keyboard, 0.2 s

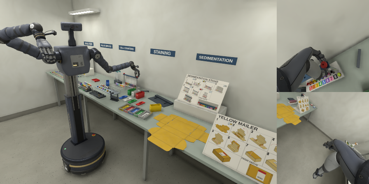R -593 178 1040, 0 100 0, 72 0 -69, 96, tips 15 -12 123, 21 106 124, 4 106 125, -13 107 122, -28 104 102. L -6 577 2115, 0 100 0, -66 0 -75, 28, tips 15 -25 124, 24 -68 125, 6 -68 125, -10 -41 59, -22 -40 54. Base. Camera 777, 1 36 93, 100 -2 0

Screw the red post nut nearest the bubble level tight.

L> q22 thumb 0 0 1 ring 0 1 2 little 0 0 1
